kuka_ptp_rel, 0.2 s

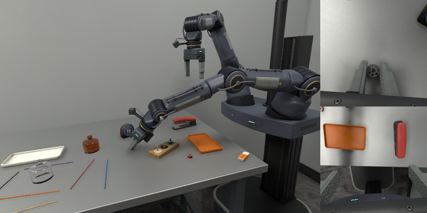R joints -29 26 3 83 -18 82 36, 442 -56 300, 0 0 -100, 0 -100 0, 110. L joints -13 88 -13 24 23 42 130, 773 -41 19, 42 -45 -79, -73 -68 0, 20. Torso joints 504. Camera 937 731 410, -36 -90 -27, -92 38 -6

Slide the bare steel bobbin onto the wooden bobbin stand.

L: PTP_REL {A1 -0.61, A2 -2.18, A3 -0.07, A4 2.10, A5 -0.06, A6 0.11, A7 0.18}
L: GRIP(13.5)
